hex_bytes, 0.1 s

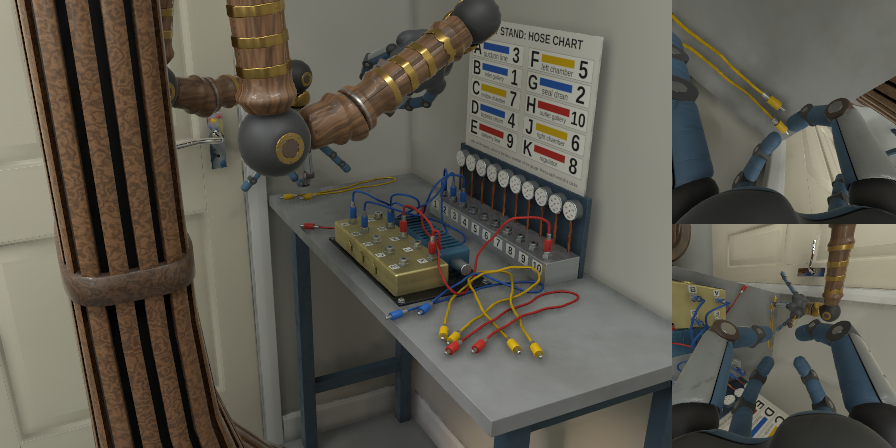R 91 289 1406, -50 56 66, 32 -59 74, 52, tips 0 -36 179, 36 0 179, 0 36 179, -36 0 179. L -116 593 1743, -3 100 6, 46 7 -88, 18, tips 0 18 163, 146 0 158, 0 -19 163, -145 0 159. Camera 1485, -1 38 93, 100 3 0

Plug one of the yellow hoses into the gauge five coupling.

800800800800800800BC680080080080080080080080080080080080080D80C8327EB8007E1E8A800800800800800800800800800800800800
